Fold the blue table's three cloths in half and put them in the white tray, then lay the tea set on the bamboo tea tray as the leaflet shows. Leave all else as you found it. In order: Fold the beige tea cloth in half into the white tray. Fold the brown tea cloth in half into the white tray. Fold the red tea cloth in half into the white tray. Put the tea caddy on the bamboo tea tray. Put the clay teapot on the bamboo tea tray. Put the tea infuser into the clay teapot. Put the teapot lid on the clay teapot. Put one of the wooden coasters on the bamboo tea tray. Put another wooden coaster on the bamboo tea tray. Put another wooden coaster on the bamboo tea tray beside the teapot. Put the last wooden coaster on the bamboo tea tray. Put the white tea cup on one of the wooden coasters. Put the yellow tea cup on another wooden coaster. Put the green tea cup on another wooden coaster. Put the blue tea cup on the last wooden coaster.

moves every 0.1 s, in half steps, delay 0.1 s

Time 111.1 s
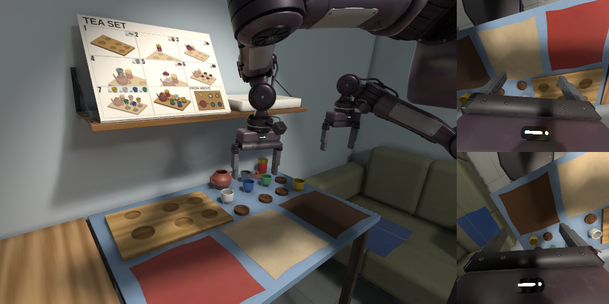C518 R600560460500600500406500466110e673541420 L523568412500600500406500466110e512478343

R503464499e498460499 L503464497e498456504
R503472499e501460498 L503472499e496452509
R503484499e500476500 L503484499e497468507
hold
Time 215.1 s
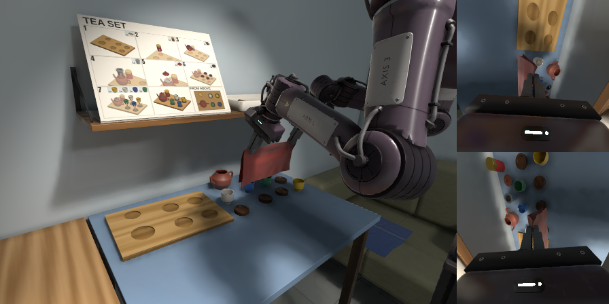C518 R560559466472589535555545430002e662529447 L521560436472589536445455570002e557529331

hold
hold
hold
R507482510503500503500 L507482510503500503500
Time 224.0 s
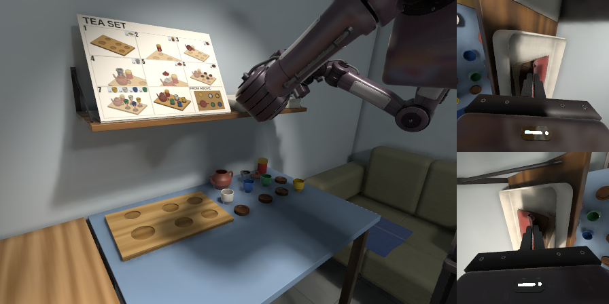C518 R560527531453564561539577449007e656527453 L521527501452564561461423550003e520511383

hold
hold
R502498496500500500506 L502498496500500500504
hold
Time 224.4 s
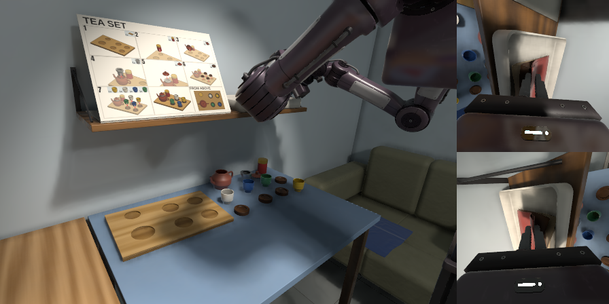C518 R560527531453564561539577449012e656527453 L521527501452564561461423550012e520511383

R501498498
hold
hold
L499498497
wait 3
R502496495 L502498496
R503494493 L505496494
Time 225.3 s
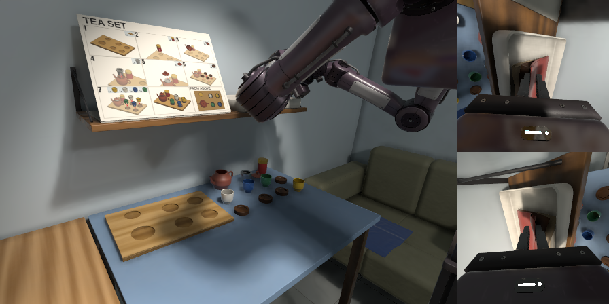C518 R560527531453564561539577449013e656527453 L521527501453564561461423551012e520511383

R507492490 L507492490
R508490486 L508488486
R509486484 L509486484501500498500
R512484483 L512486483499500497503
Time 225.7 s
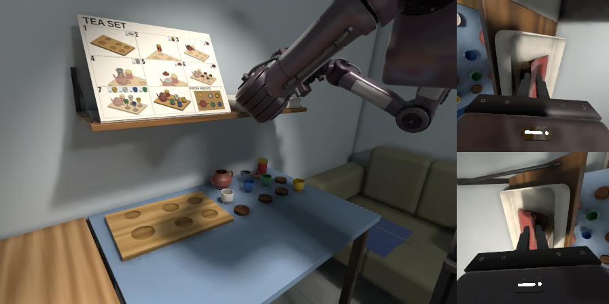C518 R561525530453564561539577449013e656528452 L522525499453564561461423551012e520512382

R513482482 L513482482
R515480481498500499504 L514478480498500499504
R517476477 L517476477
R519474473497500497507 L519474473496500498504
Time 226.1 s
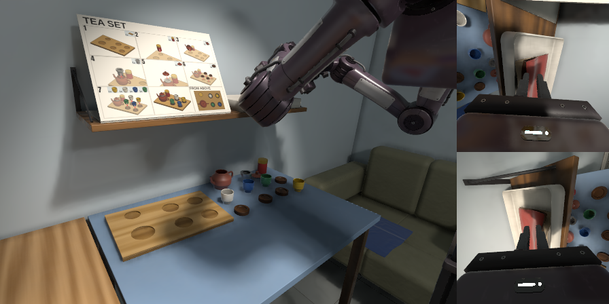C518 R564522526453565560540576449013e655529449 L525522496454565560460424551016e522514381

R520474470497500497500 L522474471497500497500
R523476469497500497507 L523478469497500497506
R527480466495500496500 L526482463496500498500
R528484462495500496503 L528484462496500498503
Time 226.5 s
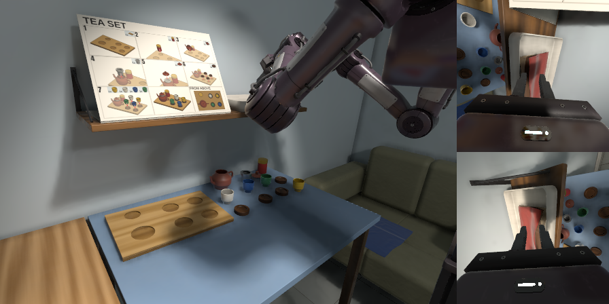C518 R568516520454567559541574447027e651531442 L529517490455567559459426553026e525517380

R524488467 L526488468496500498500
R518494475498502499500 L518492475497500497500
R510498487 L510496487
hold
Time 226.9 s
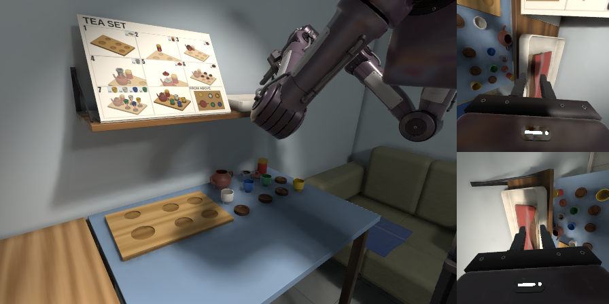C518 R573514513456569557542572445030e649532436 L535514483457569557458428555029e528519379

hold
hold
hold
R502496496
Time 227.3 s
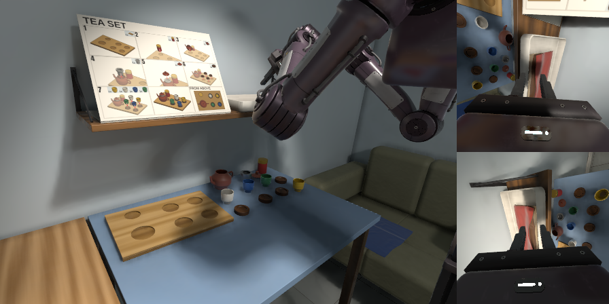C518 R574514513456569557542572445030e649532436 L535514483457570557457428555029e529520379

R494498499500498500496 L497500488
R480498506498498499500 L486506472
R462498511497500497488 L473512453497500501500
R447498515497500497500 L464516433
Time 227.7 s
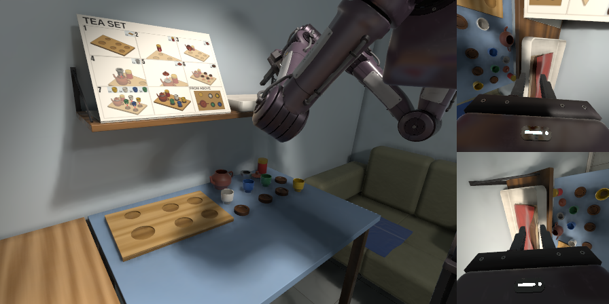C518 R572514514456570556543572445030e647532437 L534515480457570557457428555029e528520376

R444500516497500497491 L460520424498498499500
R447500515495500498500 L462520423496498498500
R448502514495500498500 L464522424496500498500
R449510512495500496500 L465524427496500498500
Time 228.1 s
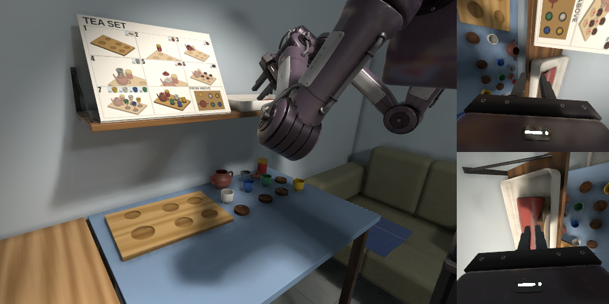C518 R560514518458573554545568442010e641528448 L525519465457571555456430557029e531525359

R452520513495500496491 L468526430497500497500
R455526512 L471528434495500496500
R468522507498500499500 L477522450e540504455
L491508476497498501500e494492475
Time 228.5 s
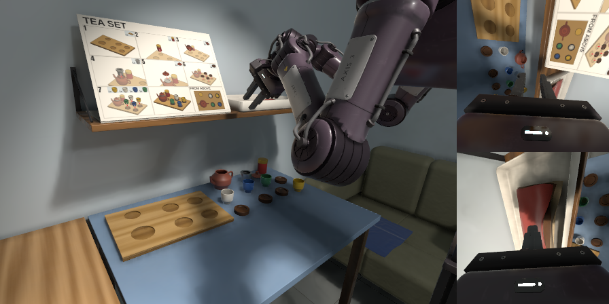C518 R548519521460576552547565440000e636524455 L517525449459574554455433559029e544529342

R500500500 Le470488493
Le467490500
Le470490504
Le471490506
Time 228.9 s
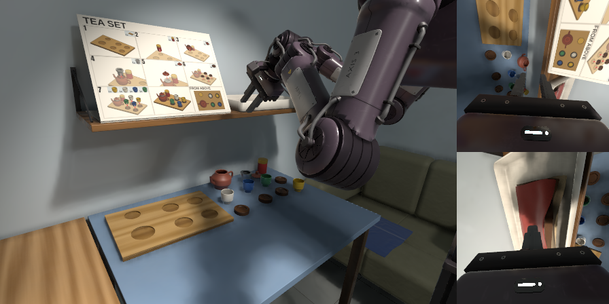C518 R546520522461576551547565440000e636523456 L516526447459575552455433559029e541527338

Le470490508
Le471490511
Le471490515
Le472490518
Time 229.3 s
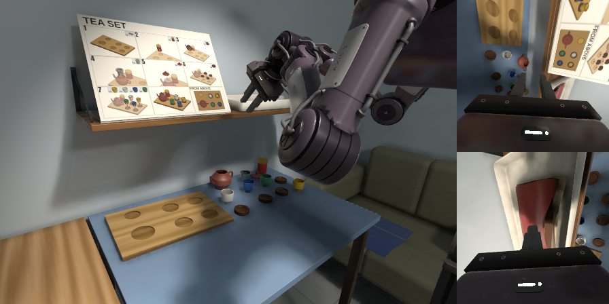C518 R546520522461576551547565440000e636523456 L516526447459575552455433559029e534525338

Le473488521
Le472488522
R501500498 L501502494e470486523
R496510498 L491510476498500499500e514506498
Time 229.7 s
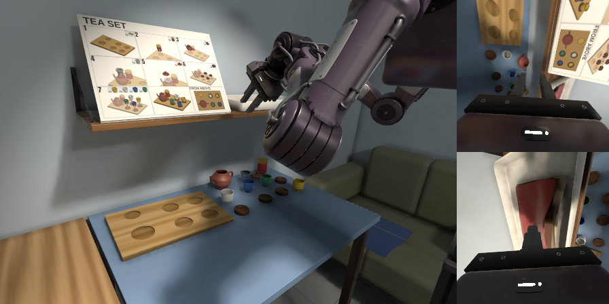C518 R546520522461576551547565440000e636524456 L516526447459575552455433559029e527522341

R496520498498500499500 L483516459497500497500e559526476
R500520496 L484520453497500497500
R502518495 L485518456496500498500
R504518495 L487518461496498498500
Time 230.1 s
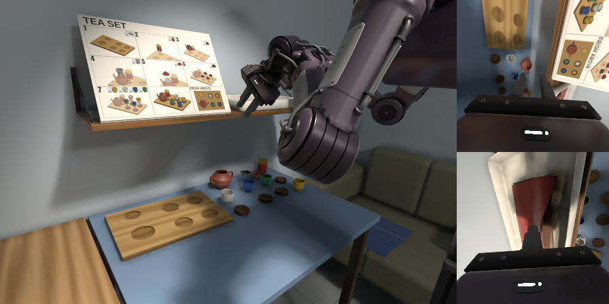C518 R545524522461577551547564439000e637523457 L512530440461576552454435560029e538526337

R504518495 L486516467496498498500
R503512497 L485516469496500498500
R504506495 L485516469496500498500
R506504492 L489514471496498498500
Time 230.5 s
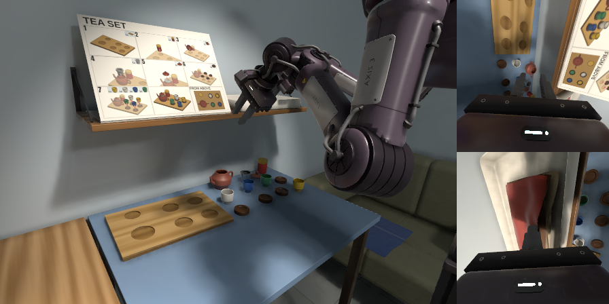C518 R545528521461577551547564439000e639524457 L509534432462578549452438562029e555530336

R509502491 L491510472
R509500489 L490510474498500499500
R510498487 L490512474496500498500
R515488487 L488516468496500498500
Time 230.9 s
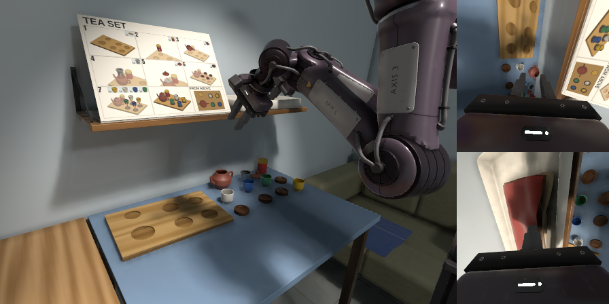C518 R547528519461577551547564439000e641525456 L506536426463580548451440563029e570531338

R518474484502500501500 L486518463496500498500
R524460482 L485518460495498498500e541498536
R527454484502500501500 L486516463495498498500e522500530
R516470490 L492510479e504502520
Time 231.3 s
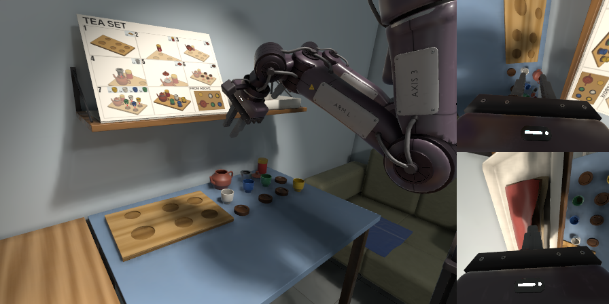C518 R551523516460576551547565440000e642526453 L503540418464582545450443565029e582531346

Le482506505
R501498498502500501510 L499500497500500500500e474508499
R516492490501500503509 L496504489e479506508
R532484477501500503500 L494508480498500499500e493502515
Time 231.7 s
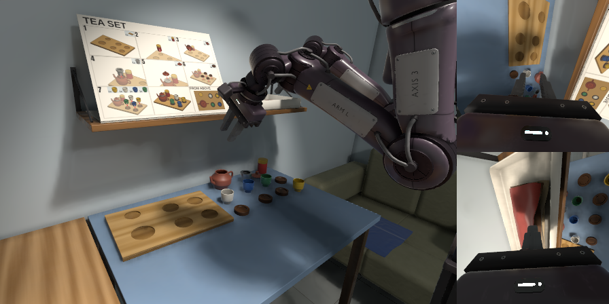C518 R552520515460576552547565440000e641527452 L502542416465583544450444565029e582531348

R527484479 L498506481e491502509
R513492491502500501500 Le479504502
hold
R513498491502500501508 L495504496e482502501
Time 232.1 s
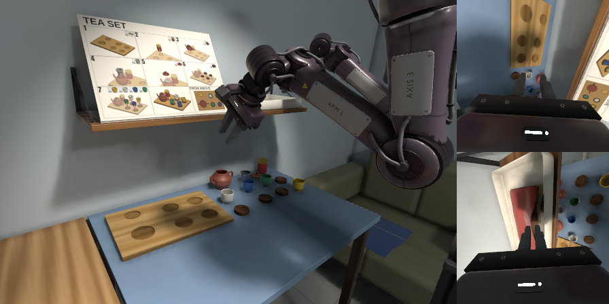C518 R557517512459574553546567441008e643528448 L501543413465583544449444566029e581532351

R536492475504500502500 L494506489498500499500e498500510
R549488465504500502512 L496504485e511498514
R545490468503500503500 L501502487e508498510
R530496478 Le500500504
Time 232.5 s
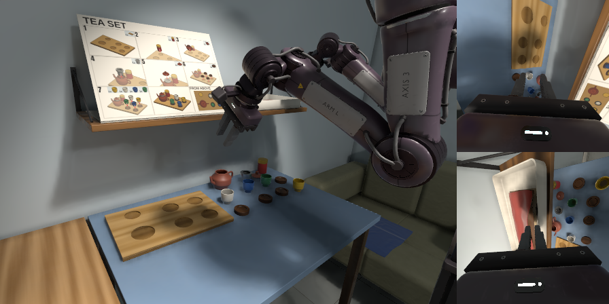C518 R563516507458573554545568443012e648530444 L499544411466584543449445566029e581531352

R510500492502500501500 L499500497
hold
hold
hold
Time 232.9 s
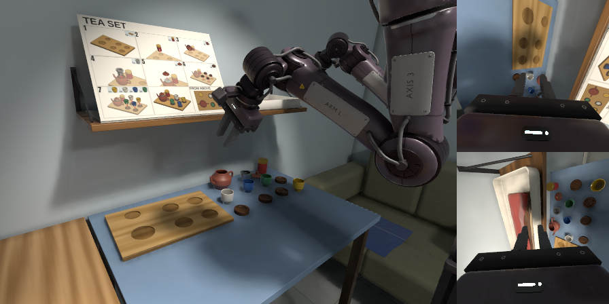C518 R567516505457572555544570444020e652531441 L499544411466584543449445566029e582531353

hold
hold
hold
hold
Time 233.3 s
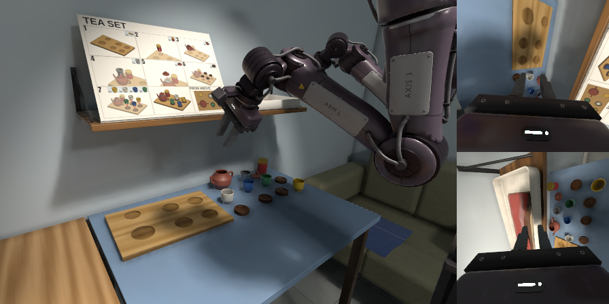C518 R567515505457572555544570443020e652531441 L499544411466584543449445566029e582531353

hold
hold
hold
R503498499 L503500499
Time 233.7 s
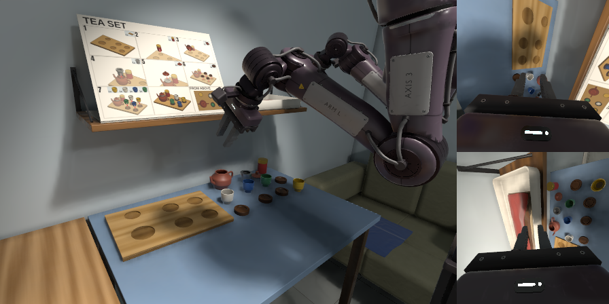C518 R567516505457572555544570443020e652531441 L499544411466584543449445566029e582531353

hold
R503500499
hold
hold
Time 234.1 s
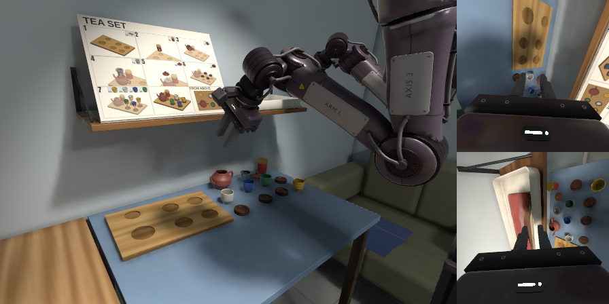C518 R567516505457572555544570443020e652531441 L499545411466584543449445566029e582531354

R521512498497506501505
R546530497497512503516
R568546496494520504500
R583554496491526505526
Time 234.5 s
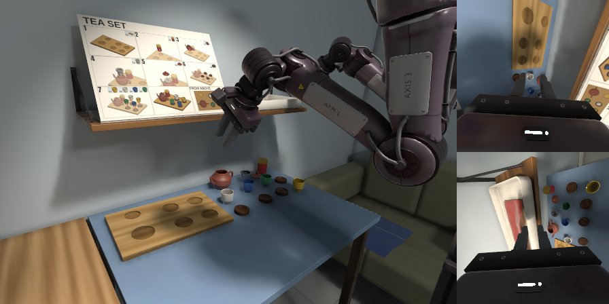C518 R573520505460573556539569439020e658532439 L499545411466584543449445566029e582531354

R583556496492528507500 L503498499
R576552497492528507519
R565544497491526509500
R554538496491526511500
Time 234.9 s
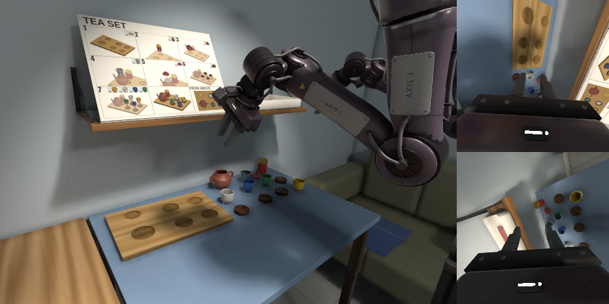C518 R591532505468574559521566428052e680528436 L500544411466583543449445566029e582531354

R548532496492528512500
R545530494492528512504
R542530495492528514500
R539526496491528516503
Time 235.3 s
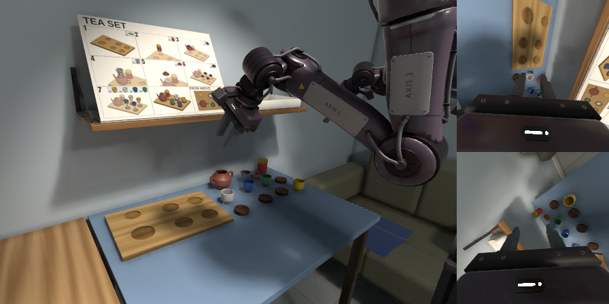C518 R601540504473575560499562422056e694521434 L499544411466584543449445566029e582531354

R537524495491530516500
R536524494491530516500
R535522496491528516500
R532520497491528516504e503500464
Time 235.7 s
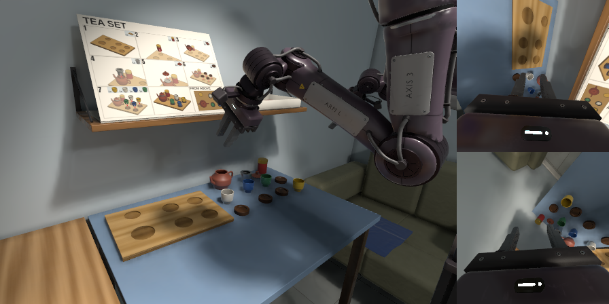C518 R609546503477577560473554420059e701516430 L500544411466584543449445566029e582531354

R530520496491530516500e502500468
R528518495493530516500e500502467
R528518495493528516500e496502465
R528516495493528516503e495502467
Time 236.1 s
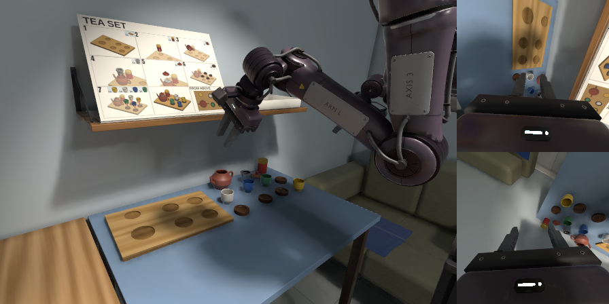C518 R616551503481578559449544426063e702516422 L499544411466584543449445566029e582531354

R528516495493530515500e493502468 Le498500499
R528516495493530515500e488504468
R526514496493530515500e488504468
R528514497493528515500e486504467
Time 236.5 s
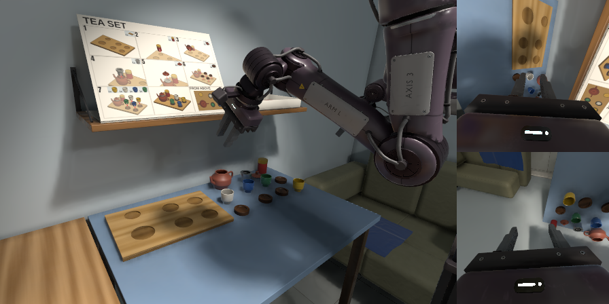C518 R622554503485579559429533438066e700517413 L499544411466584543449445566029e582531353

R526514496495528515500e486502467
R526514496495530515500e484504468
R524512496495530515500
R524512496495530515500
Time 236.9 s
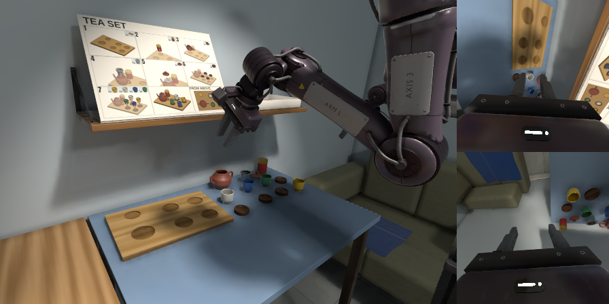C518 R628558502488580558413520454066e696518405 L499544411466584543449445566029e582531354

R523512497495530515500
R523510497495530515500
R521508497496530514500
R520508496498528514500
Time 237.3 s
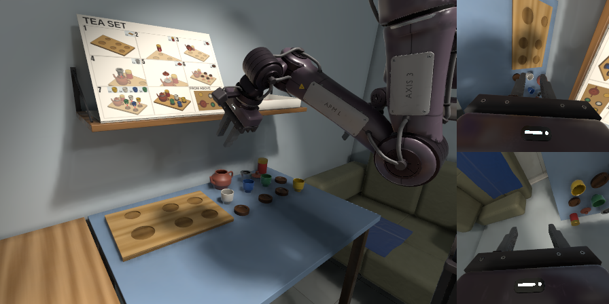C518 R633560502492581557403508476066e690519398 L499544411466584543449445566029e582531354

R517506497499524513500
R512504497499516508500
R505502498498508504500
hold
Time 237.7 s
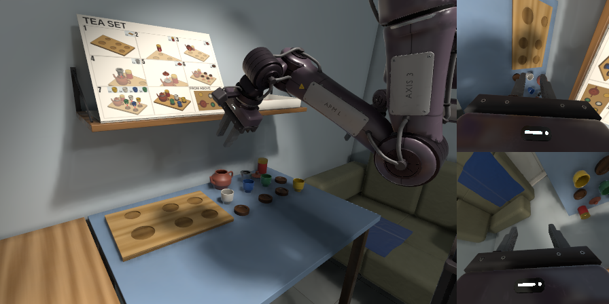C518 R636562501495582557400500491066e686519394 L499544411466584543449445566029e582531354

hold
L501500498
R501506498e503508503 L501506498e499508497
R501518498e503520503 L501520498e495522496
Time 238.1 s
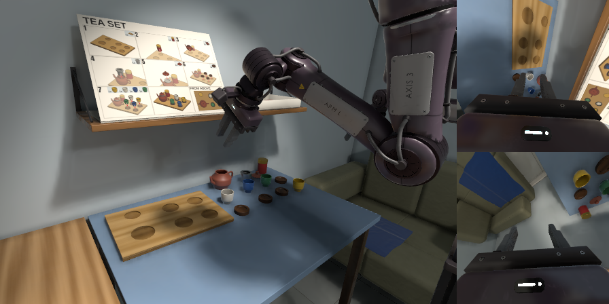C518 R636562502495582557400500491066e686520395 L499545411466584543449445566029e582531354

R501532498e501534503 L501534498e497536497
R501498498e501506503 L501500498e487508485
Re500482500 Le498482499
hold
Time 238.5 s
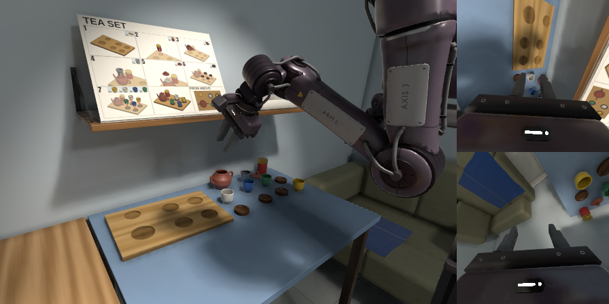C518 R636564502495582557400500491066e687524395 L499547411465583543449445566029e580536351

hold
hold
hold
B502503502
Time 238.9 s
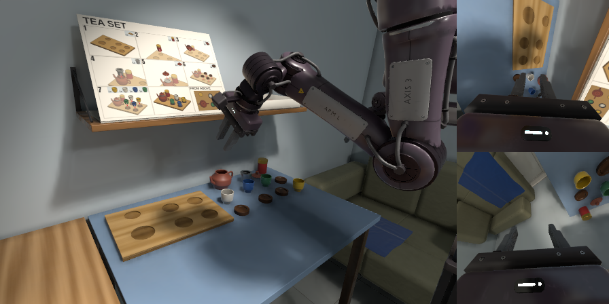C518 R636564502495582557400500491066e686522395 L500547411466584543449445566029e582534354

B506512509
L497500497 B511524517
B516535525
B520545532
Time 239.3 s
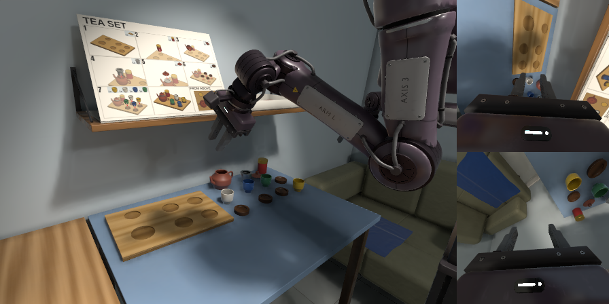C518 R625564501492582557401499488066e680522396 L492546405464583542447445564029e577534352

B523552536
B525555539
B525555540
B524554538
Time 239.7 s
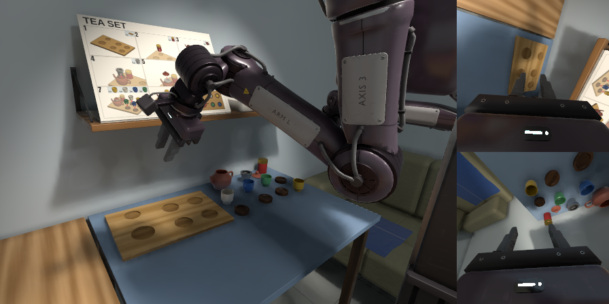C518 R584564493487582556403500476066e655522396 L462547383460584537439445558029e556534342

B522549535
B519542531
B515533524
B511523516
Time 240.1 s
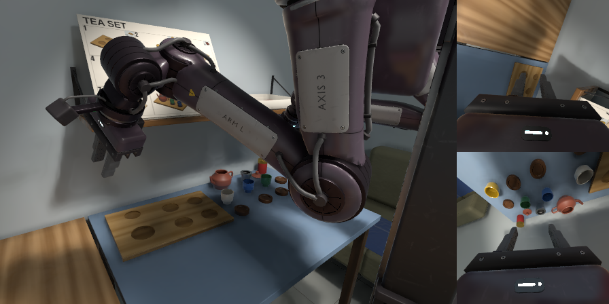C518 R549564483481582554406500466066e629521393 L440547360456584533434445551029e538533328

B505511508
hold
R509502504
hold
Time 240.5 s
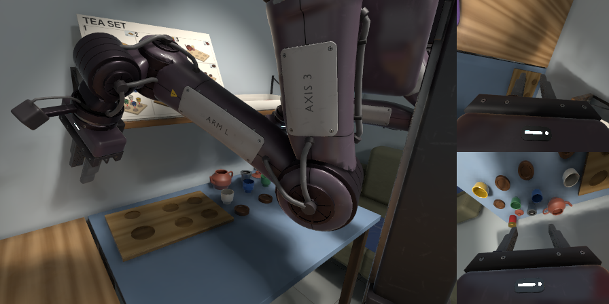C518 R543564480480582554407500464066e621522391 L437547356455584532433445550029e533533324

hold
hold
hold
hold
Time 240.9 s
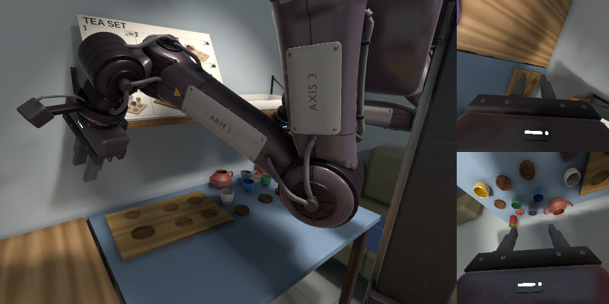C518 R543564481480582553407500464066e621522392 L437547356455584532433445550029e532533324

hold
hold
hold
L499500497
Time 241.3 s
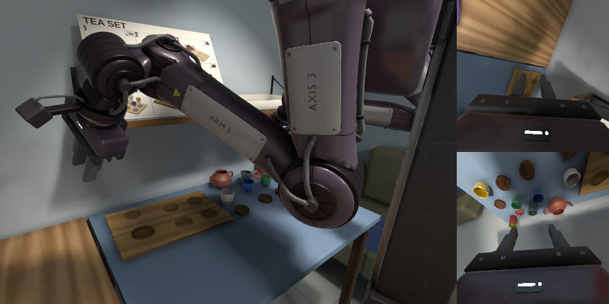C518 R543564481479582554407500464066e621522392 L437547356455583532433445550029e532533324

L492502490495502502500
L486502483488504503500e493504468
L479504475482506505500e490502449
L473506472477510507500e486502443
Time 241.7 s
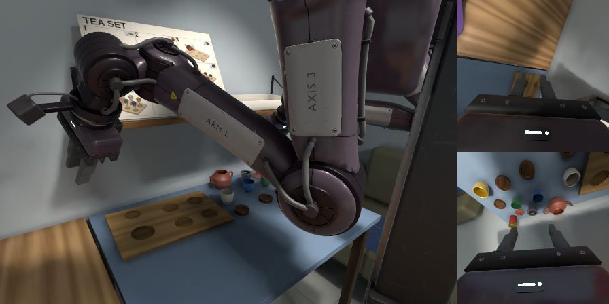C518 R543564481480582553407500464066e621522392 L434547354455585527435447555029e531534321

L473508472474512510500e484498438
L476508476474512510500e485494436
L481510483475514506500e486490439
L486510487478514505500e487490446
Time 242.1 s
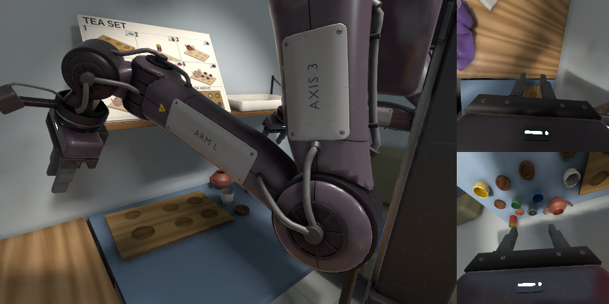C518 R543564480480582553407500464066e621522392 L428550348451586514444457570029e527533306

L493510490484510506500e490490458
L499508493489506504500e495492473
L501502498495504502500
L501500498
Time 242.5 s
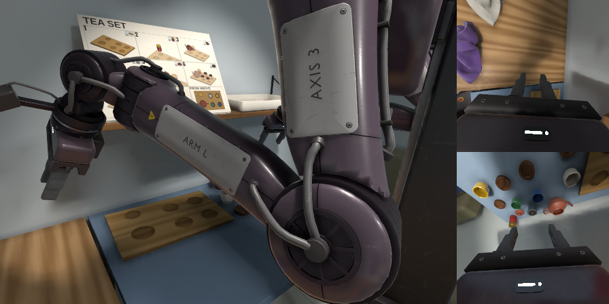C518 R543564480480582554407500464066e621522392 L427552346449586508450464579029e525531296

hold
hold
hold
R501506498e499508502 L503504499e499508502
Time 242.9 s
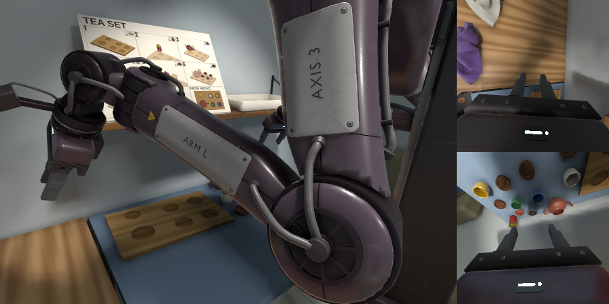C518 R543564481480582553407500464066e621522392 L427552347449586508450464579029e525531295

R501518498e499520502 L503518499e499522502
R503532499e500534500 L503532499e499534502
R502544501e498540499 L501544498e503540503
R503550499e497540497 L500550500e508542506
